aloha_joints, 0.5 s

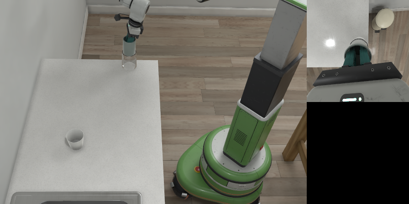R joints 16 75 -95 131 -118 88 62, 556 272 1064, 15 22 -96, 79 -61 -1, 17. Torso joints 569. Camera -488 1262 2265, 43 -50 -75, -72 -69 4
[0.285, 1.311, -1.664, 2.288, -2.061, 1.537, 1.077, 0.18, 0.569]

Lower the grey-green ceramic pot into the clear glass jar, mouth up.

[0.314, 1.332, -1.700, 2.269, -2.028, 1.438, 0.837, 0.23, 0.569]
